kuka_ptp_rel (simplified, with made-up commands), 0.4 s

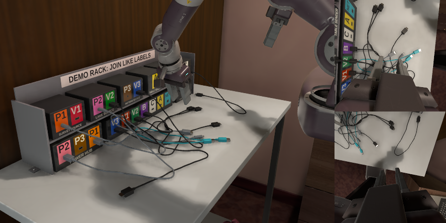R joints 32 -9 22 126 25 33 -73, 332 -300 293, 27 11 -96, 34 -94 -1, 29. L joints -12 50 12 81 40 41 -116, 517 -8 140, -2 -43 -90, -99 11 -3, 39. Torso joints 847. Base. Camera 42 852 490, 48 -79 -38, -85 -52 1

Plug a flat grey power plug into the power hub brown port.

R: PTP_REL {A1 0.25, A2 -0.18, A3 0.05, A4 0.15, A5 0.15, A6 0.03, A7 -0.36}
L: PTP_REL {A1 -2.05, A2 16.24, A3 -2.42, A4 -16.04, A5 -7.72, A6 10.28, A7 -14.47}
